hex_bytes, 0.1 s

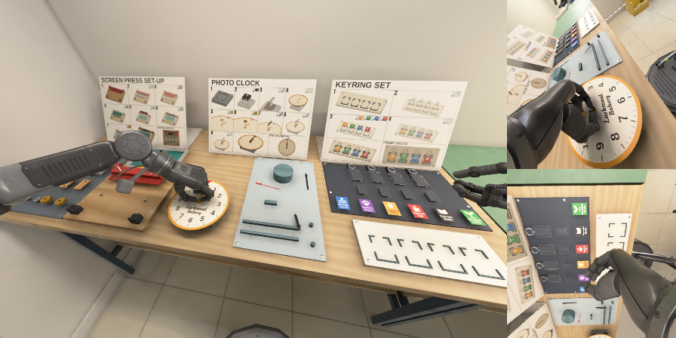R 442 279 251, -56 50 66, 33 87 -38, 10, tips 15 35 124, 23 59 125, 6 59 125, -10 41 66, -22 39 60. L -176 411 310, 3 100 0, -100 3 -2, 5, tips 18 -33 106, 19 -60 108, 7 -45 64, -10 -43 56, -22 -41 52. Base. Head 10 32. Camera 1252, -2 68 74, 100 3 0

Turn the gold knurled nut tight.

806802805800800800E758008008008008008008008008008008008008008008008057EB8037F080FA89FFF800800800800800800800800800800800800800800800800800800800800
